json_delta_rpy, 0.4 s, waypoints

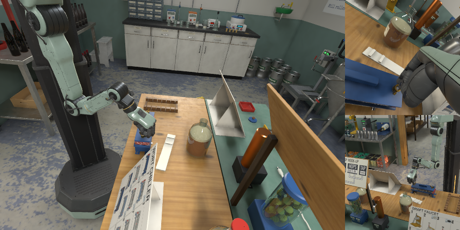R 426 278 121, 0 0 -100, 73 68 0, 0, tips 27 52 97, 24 54 148, 8 52 89, -13 48 80. Base. Camera 1025 2 757, -65 46 -61, 52 85 9

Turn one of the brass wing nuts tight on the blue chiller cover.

{"arm": {"position": {"x": 2.8, "y": -30.7, "z": 0.1}, "rotation": {"roll": 0.1, "pitch": -0.5, "yaw": 0.7}, "thumb": {"thumb_x": 0.8, "thumb_y": 2.0, "thumb_z": 0.0}, "index": {"index_x": -1.3, "index_y": 5.6, "index_z": 1.6}, "middle": {"middle_x": 0.0, "middle_y": 0.0, "middle_z": -0.1}, "ring": {"ring_x": -0.2, "ring_y": 0.4, "ring_z": 0.5}}, "base": {"forward": 0.1, "left": 0.0, "turn_left": 0.0}}
